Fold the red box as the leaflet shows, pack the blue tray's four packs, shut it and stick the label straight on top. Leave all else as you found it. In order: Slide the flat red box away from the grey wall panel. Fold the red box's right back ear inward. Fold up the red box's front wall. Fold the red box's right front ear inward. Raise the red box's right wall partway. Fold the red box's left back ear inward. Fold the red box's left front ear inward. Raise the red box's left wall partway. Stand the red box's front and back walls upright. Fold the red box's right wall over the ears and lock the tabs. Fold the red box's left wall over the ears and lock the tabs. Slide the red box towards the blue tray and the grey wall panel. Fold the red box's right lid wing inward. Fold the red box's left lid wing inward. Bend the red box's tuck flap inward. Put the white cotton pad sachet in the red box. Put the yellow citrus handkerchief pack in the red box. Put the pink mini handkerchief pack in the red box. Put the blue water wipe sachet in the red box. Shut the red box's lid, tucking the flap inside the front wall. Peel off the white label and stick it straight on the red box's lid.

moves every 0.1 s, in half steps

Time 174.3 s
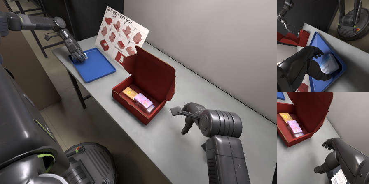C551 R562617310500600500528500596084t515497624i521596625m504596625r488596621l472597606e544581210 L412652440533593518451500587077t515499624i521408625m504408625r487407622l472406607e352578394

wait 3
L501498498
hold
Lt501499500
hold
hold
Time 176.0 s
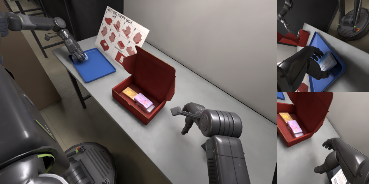C551 R562617310500600500528500596084t515497624i521596625m504596625r488596621l472597606e544581210 L412652440533593518451500587056t515488624i521417625m504416625r487420622l473418609e352578394

Lt500498500r500499500l500499500
Lt500497500i500501500m500501500r500502500l500502500
Lt500497500i500502500r500503500l500503500
Lt500497500
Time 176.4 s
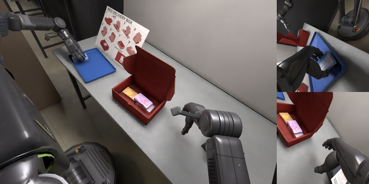C551 R562617310500600500528500596084t515497624i521596625m504596625r488596621l472597606e544581210 L412652440533593518451500587051t515486624i521420625m504419625r487422622l473421609e352578394

Lt500497500i500502500m500501500r500503500l500503500
Lm500501500r500502500
Lt500499500r500502500l500502500
Lm500501500
Li500501500m500501500
Lr500501500
hold
Li500501500l500501500
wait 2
L501480498m500501500
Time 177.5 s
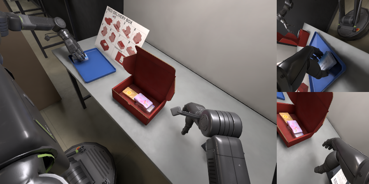C551 R562617310500600500528500596084t515497624i521596625m504596625r488596621l472597606e544581210 L412652440533593518451500587049t515485624i521421626m504420625r487426622l473425609e352578394

L503460497
L509438490r500501500
L518430482i500501500
L523436478
